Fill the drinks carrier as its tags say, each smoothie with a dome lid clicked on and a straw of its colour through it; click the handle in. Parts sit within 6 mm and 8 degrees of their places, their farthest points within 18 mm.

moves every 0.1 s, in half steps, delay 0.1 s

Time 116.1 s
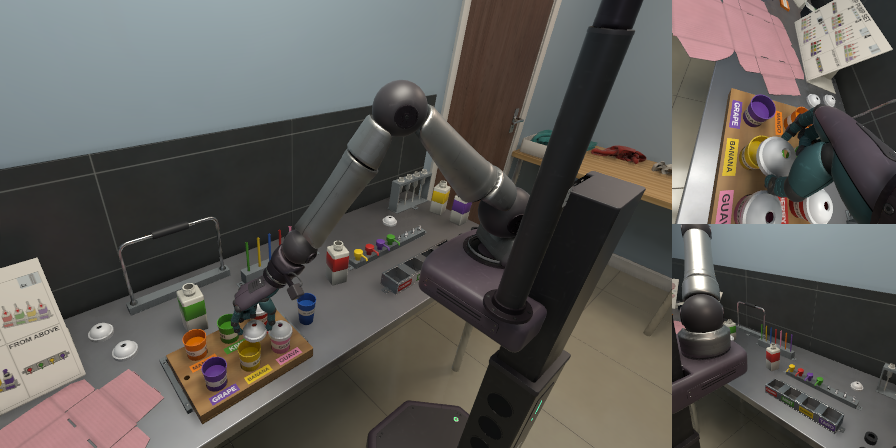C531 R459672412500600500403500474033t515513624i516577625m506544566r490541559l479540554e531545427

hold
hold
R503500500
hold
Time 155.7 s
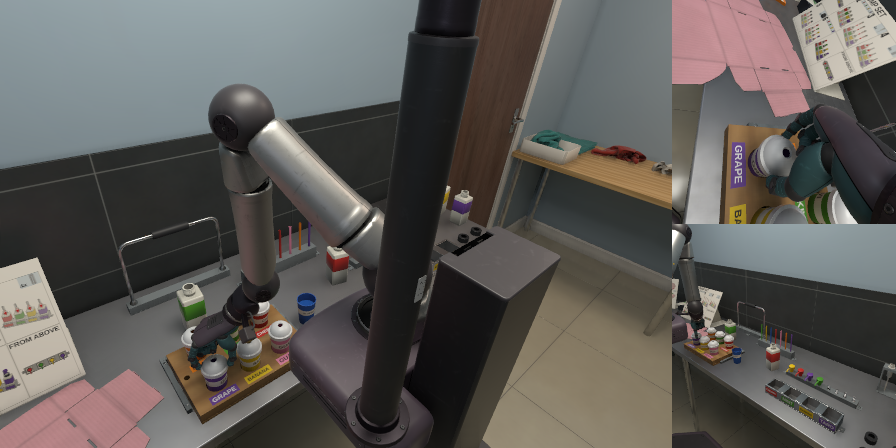C531 R441682396500600499402500483035t514513624i515581625m506545566r490542559l479541554e467543399

R503492500t500497500i500503500
R503482500t500494500i500505500
R503470500t501493500i500507500m500499504r500500502l500500502
R503462502497504500500t501495500i500504500m500499505r500500503
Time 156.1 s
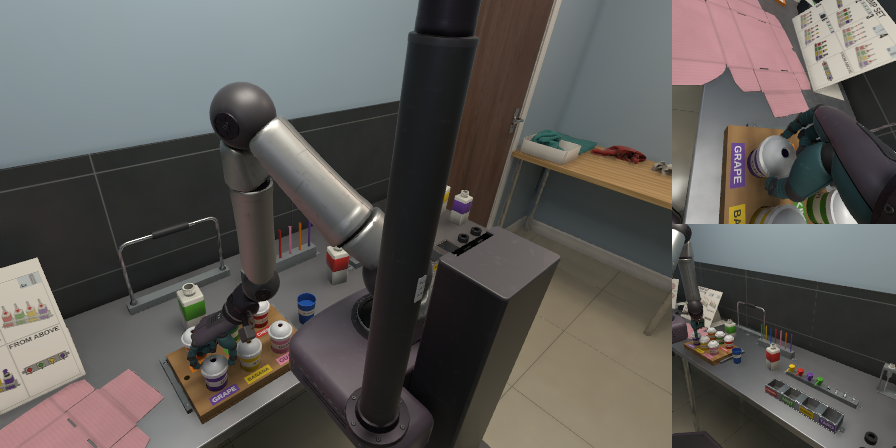C531 R441680396500600499402500483042t513508624i515586625m506544566r490542559l479541554e469540399

R503460502491508498500m500500506r499501504
R502468504483516499500m500500504r500500502l500500502
R502476504474520498500m500500503r500500502
R502480504471524498500l500500502
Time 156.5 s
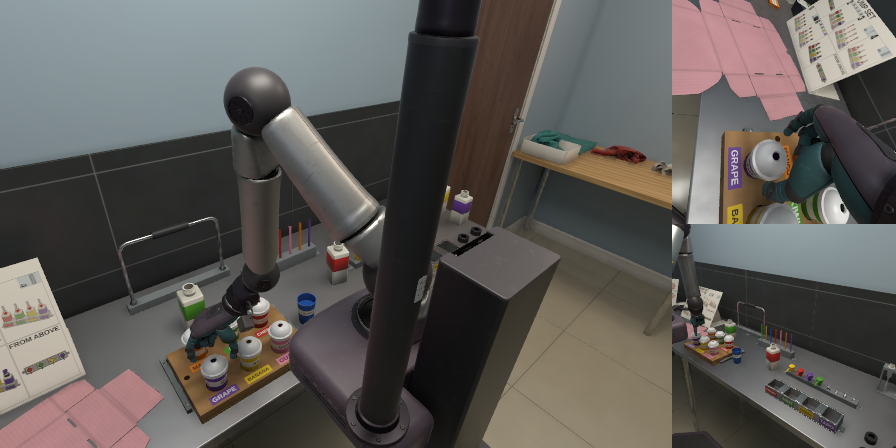C531 R441674397500600494401500488047t515504624i515589625m506544573r490542563l478541557e475536402

R502482504474522498500r500500502
R503486502481516498500r500499501l500499501
Rr500499501
Rr500499501
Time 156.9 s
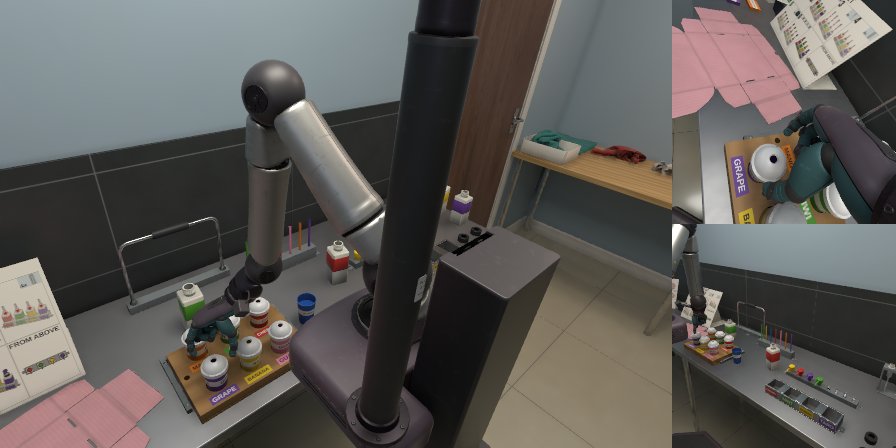C531 R441672397500598480400500499047t515504624i515589625m506544574r490541565l478540558e479535408

Rl501500501
Rl501500501
hold
Rt505503501i500503500m500500501
Rt528517500i502515497m500499515r500499507l500499501
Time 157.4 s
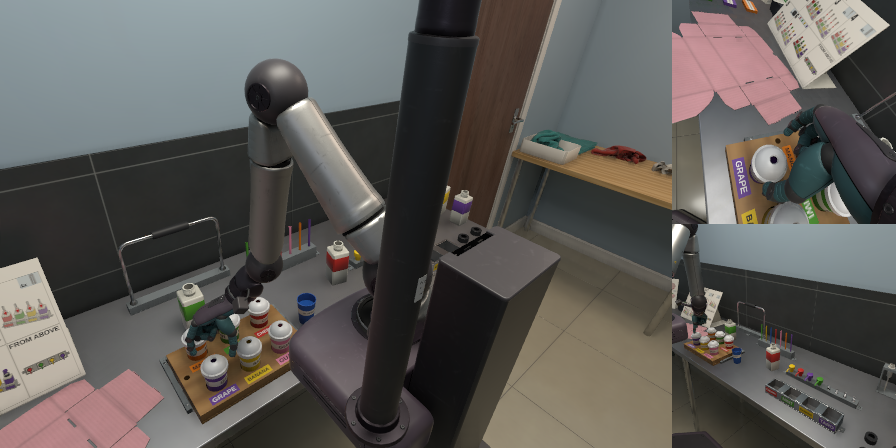C531 R441672397500598479400500500046t516505624i515589625m506544574r490541566l479540559e479535408

Rt551542489i506535488m498529546r498507532l499500516
Rt551564470i508543479m497581544r494547553l493521540
Rt522574456i509534478m499601513r490591532l483564536
Rt492560460i506519484m501575485r493589502l481579509
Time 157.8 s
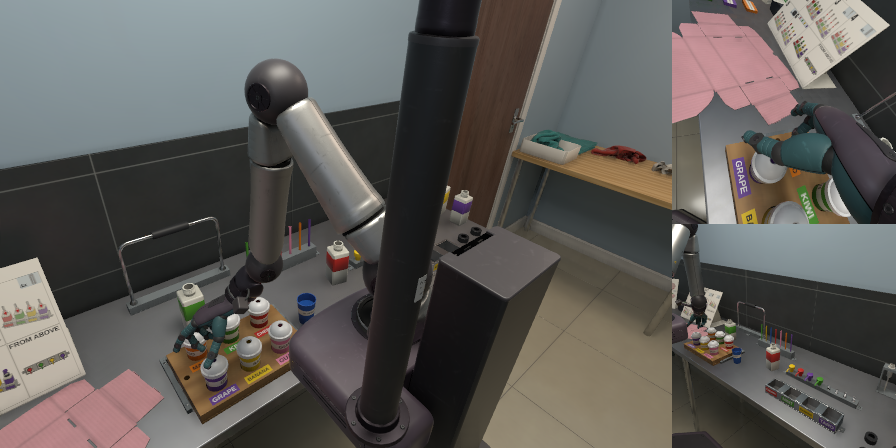C531 R441672397500598479400500500042t577568597i523634606m503617625r483586621l472562601e479535408

Ri504510490r500553482l486556488
Rt487512493i501498502m500507495r502514491l496518490
Rt497496506i498456521m500480511r502494504l499503498
Rt497483516i495412505m500424514r503447516l502483510
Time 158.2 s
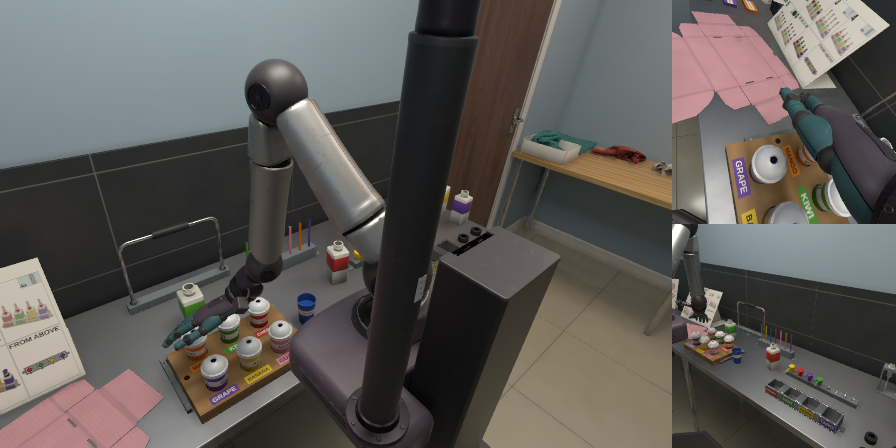C531 R441672397500598479400500500020t559600577i526629609m504643612r483635607l459616592e479535408

Rt488473522i495411461m501397476r506407489l512440508
Rt477471518i497449445m501423442r507416450l518423475
Rt481481510r503458440l514444454
Rl508482458
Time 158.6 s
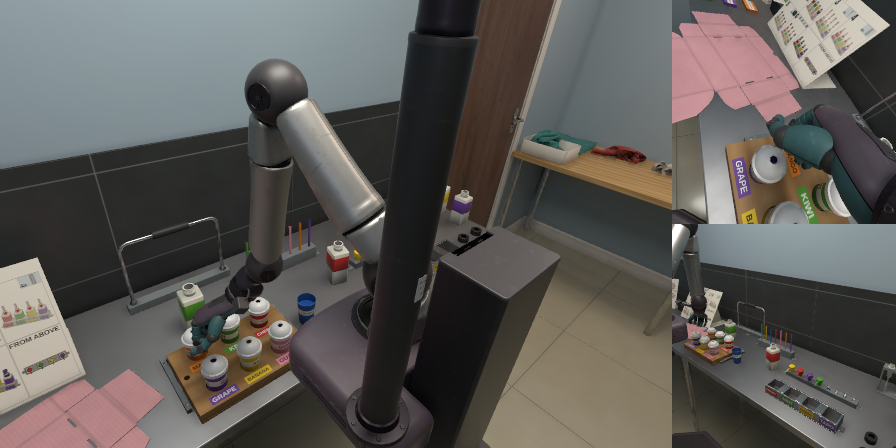C531 R441672397500598479400500500000t539570600i521542566m505540571r490537570l476537573e479535408

Rt496496501i500500497m500501493l503499485
Rm500500497r500500497l501501495
R506506495t499498500l501501497
R517520485l501500498
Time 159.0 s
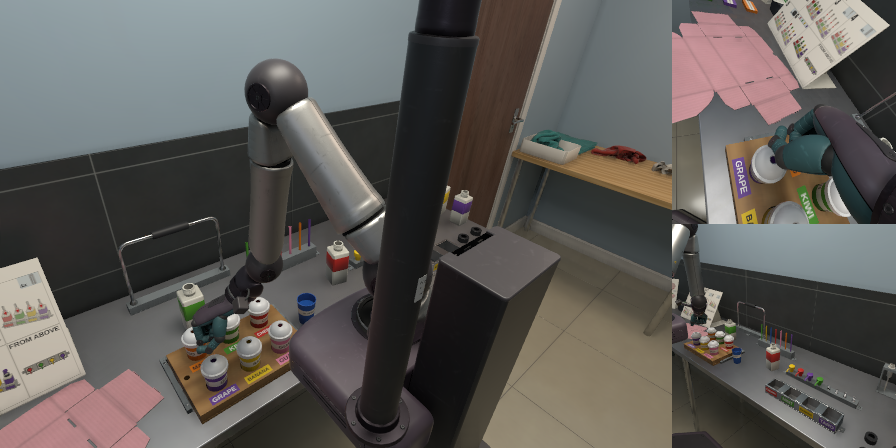C531 R441672397500598479400500500000t535566601i521542564m505540564r490538559l478537556e479535408

R526538477l500500499
R531554473
R527558478
R519554485
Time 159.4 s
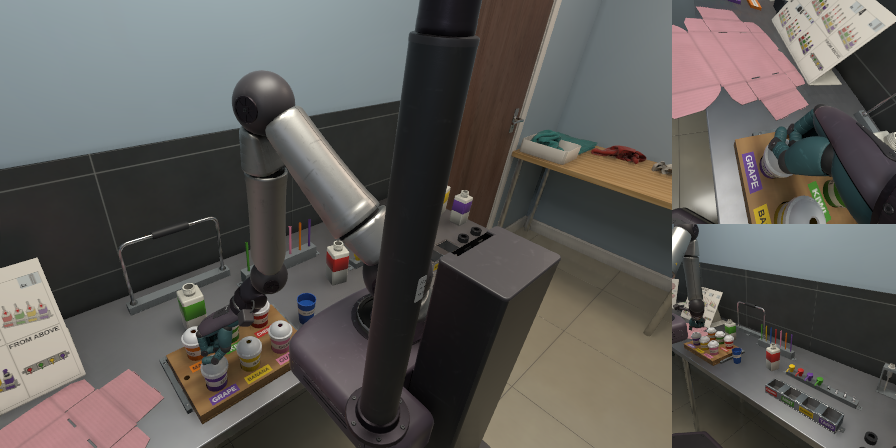C531 R445679393500598479400500500000t535565602i521542564m505540564r490538559l478537555e471542408

R512544494
R507536498
R504526498
hold
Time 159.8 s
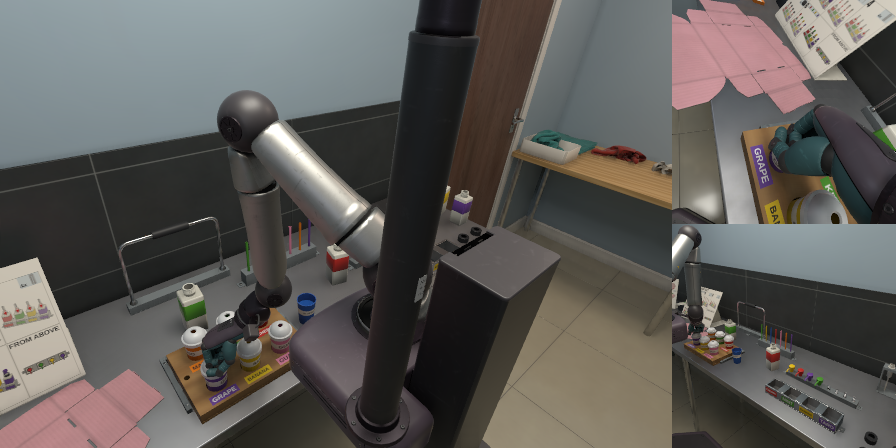C531 R446684392499598479400499500000t535565602i521542564m505539562r490538559l478537555e466548409

hold
hold
R507502498
R506484499m500501503e515478494
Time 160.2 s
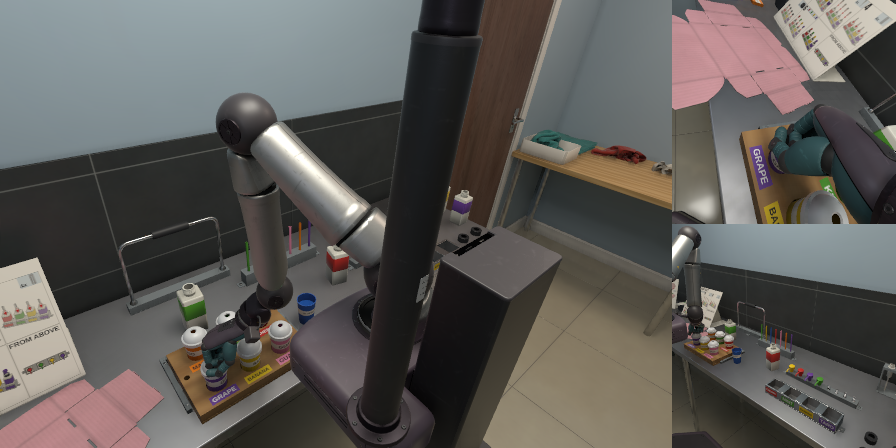C531 R446684392498598480400498500000t535565602i521542564m505539562r490538559l478537555e466548409

R497472508
R484464521m500502503
R466468544m500501500
R448478564m500500499
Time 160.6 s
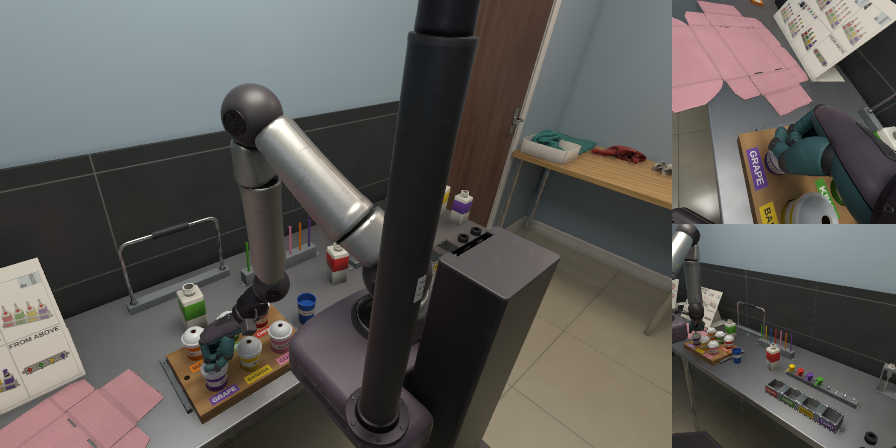C531 R444680395500598479400500500000t535565602i521542564m505541565r490538559l478537555e471543409

R433490580
R431496583
R441506573
R454516560e497526533
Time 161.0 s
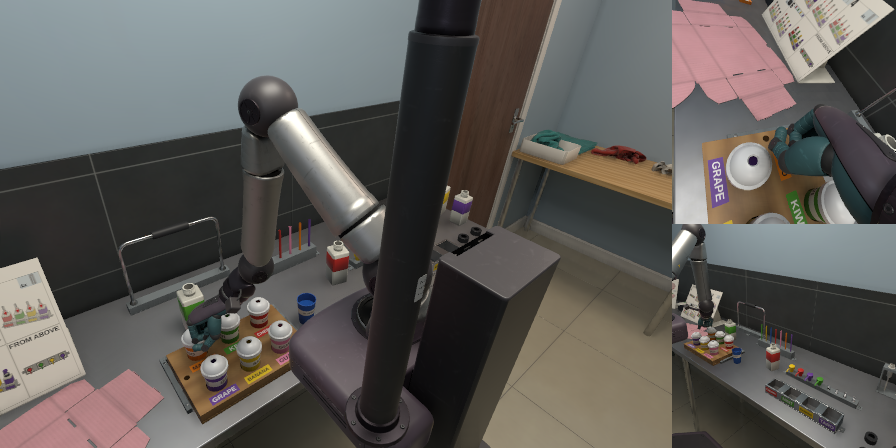C531 R433679407500598479400500500000t535565602i521542564m505541564r490538559l478537555e475543417

R471526538e486532522
R484532521
R495532506
R502530501
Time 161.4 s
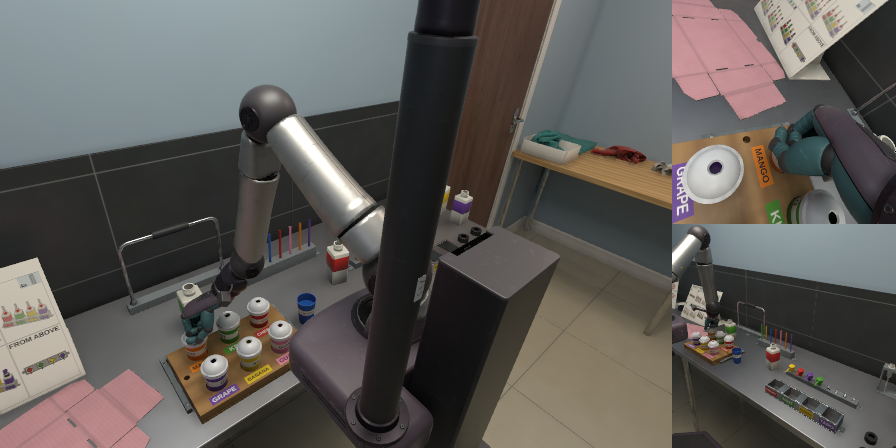C531 R428684412500598479400500500000t535565602i521542564m505540563r490538559l478537555e473548420

R506524499
R506522499
hold
Rm501501503
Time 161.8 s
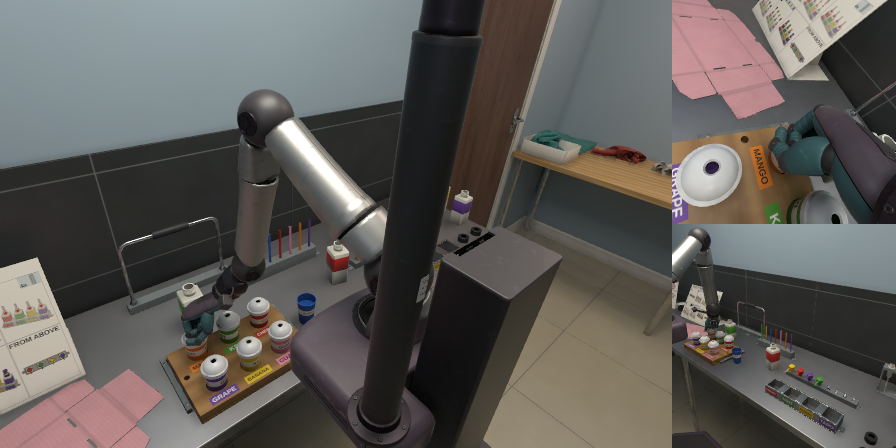C531 R428684413498598480400498500000t535565602i521542564m505540561r490538559l478537555e472549420

hold
hold
R507502498m500501504
R508488499
R512474504m500501504
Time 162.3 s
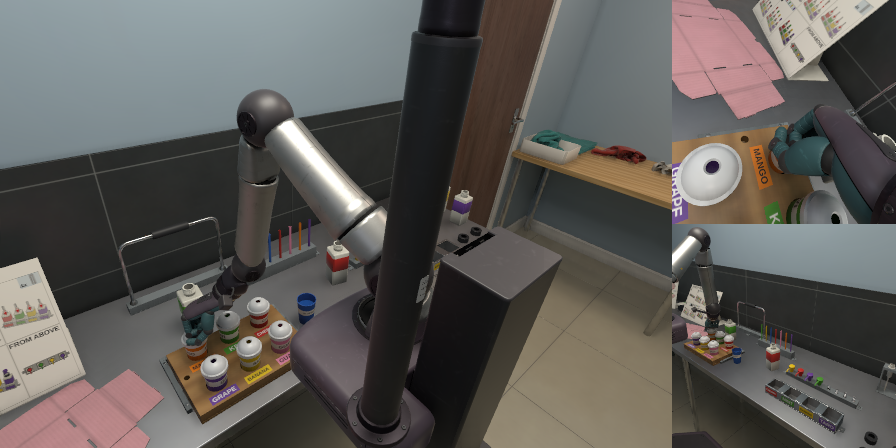C531 R428684413499598480400499500000t535565602i521542564m506540563r490538559l478537555e472548420

R520466513m500501503
R541466529m500501500
R560476544m500500499
R572490558m500499498
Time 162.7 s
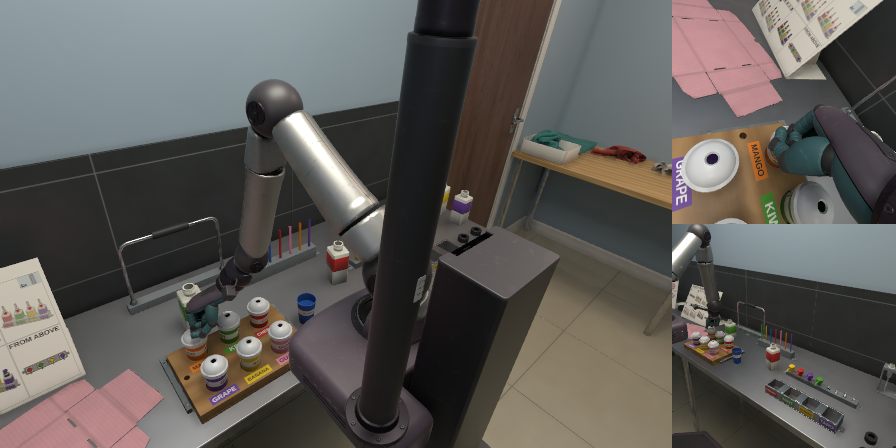C531 R433679416500598479400500500000t535565602i521542564m506541565r490538559l478537555e478544422

R573500559
R565510550
R551520539
R531528522
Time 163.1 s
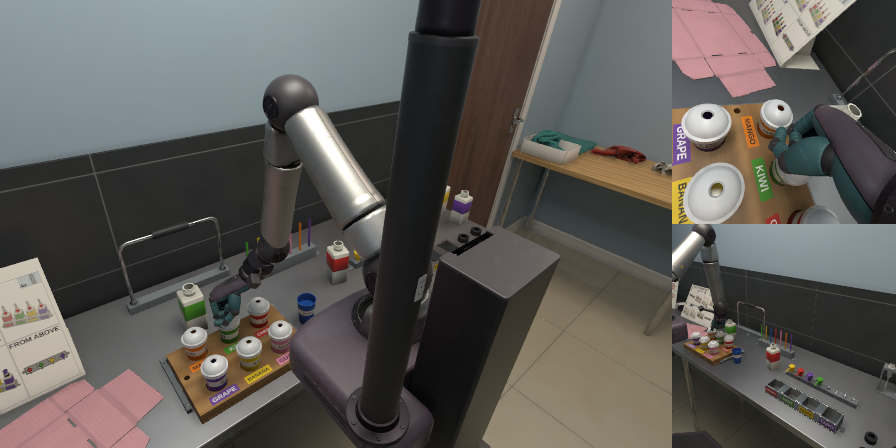C531 R444680425500598479400500500000t535565602i521542564m506540564r490538559l478537555e483544428

R516532512
R506532505
R504528501
R506522499
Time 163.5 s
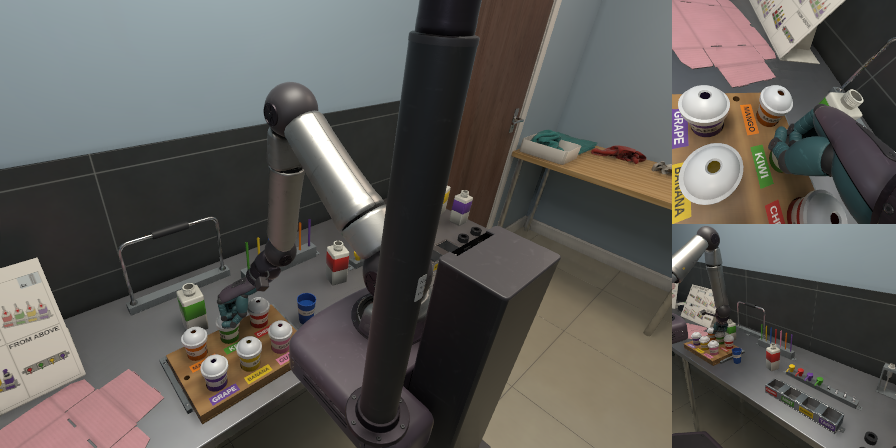C531 R445684427499598479400499500000t535565602i521542564m505539563r490538559l478537555e482548431

Rm500501501
Rm500501502
hold
Rm500501503
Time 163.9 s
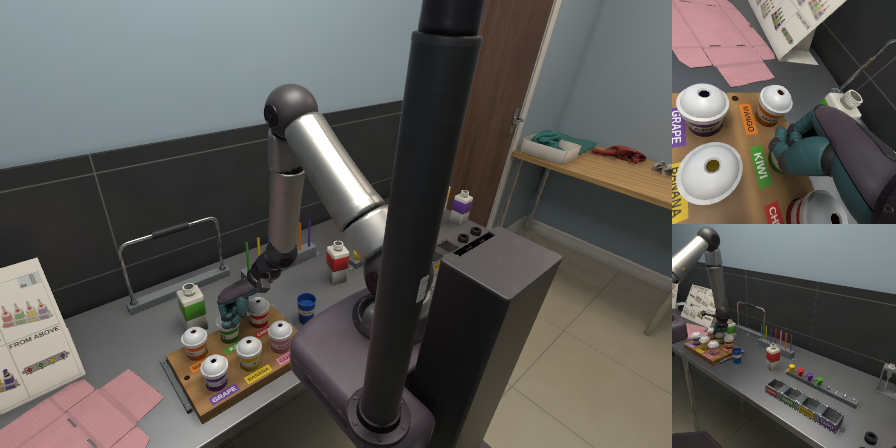C531 R445684427498598480400498500000t535565602i521542564m505540562r490538559l478537555e482548431

hold
R505510496
R505494496m500501504e499492489
R509478492498498496500m500502504
R516468482498494496500
